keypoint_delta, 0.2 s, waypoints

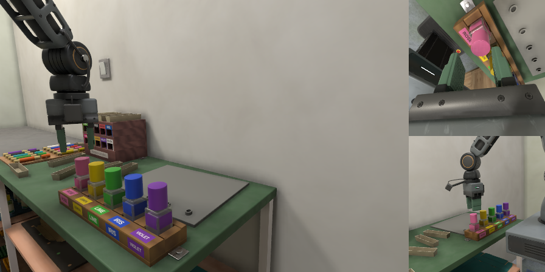R -293 110 522, 0 100 0, 88 0 47, 44. Base. Camera 250, 0 18 98, 100 1 0

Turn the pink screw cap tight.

R481463476484500476516500525 B500500500
